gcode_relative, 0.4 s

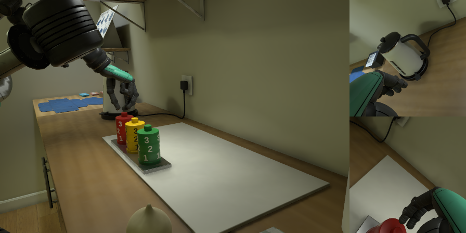R 476 -282 143, 1 -2 -100, 88 -47 2, 18, tips 15 30 124, 24 62 125, 7 63 126, -10 43 56, -22 42 51. L 453 20 272, 0 0 -100, -100 0 0, 96, tips 15 12 123, 21 -106 124, 4 -106 125, -13 -107 122, -28 -104 102. Base. Camera -148 -856 305, 83 51 -24, 51 -86 -4

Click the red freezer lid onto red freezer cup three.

T1 G91 G1 X-31.8 Y4.2 Z58.1 A0.4 B0.2 C0.0 S62.0
T1 M100 (thumb) -0.1 -20.8 0.0
T1 M100 (index) 0.0 21.9 0.0
T1 M100 (middle) 0.0 21.4 0.0
T1 M100 (ring) 0.4 -1.7 7.3
T1 M100 (little) 0.2 -1.2 4.1
